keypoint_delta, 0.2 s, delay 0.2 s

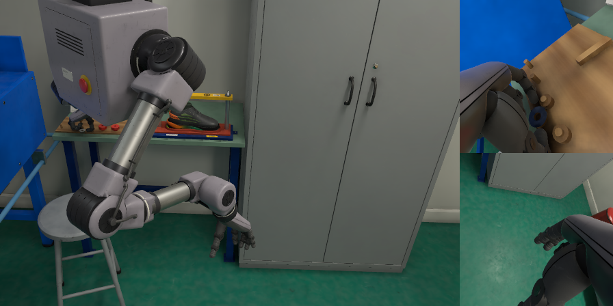R 24 844 883, -14 96 -26, 63 29 72, 96, tips 15 -12 123, 26 105 124, 5 106 125, -16 106 122, -40 102 103. L -629 905 1660, 1 100 0, 100 -1 -1, 22, tips 15 -21 109, 23 -72 109, 5 -44 74, -11 -40 66, -27 -38 59. Base. Camera 1691, 2 51 86, 100 -4 0

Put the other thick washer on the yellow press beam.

Rt500500500i500500500 L500500500493499500508499500t500496500i499505500m500500500r500500500l500500500 B500500500
